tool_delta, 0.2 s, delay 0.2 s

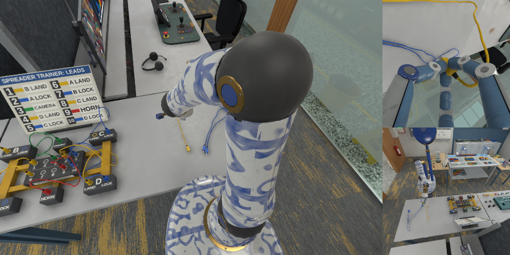R -23 556 499, 10 77 63, 12 -64 76, 6, tips 0 -7 145, 12 5 146, -12 6 145. Base. Camera 1585, 0 81 58, 100 0 0

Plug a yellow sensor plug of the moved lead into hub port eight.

R500500500500500500494t500502499i481497489m518496490 B500541501
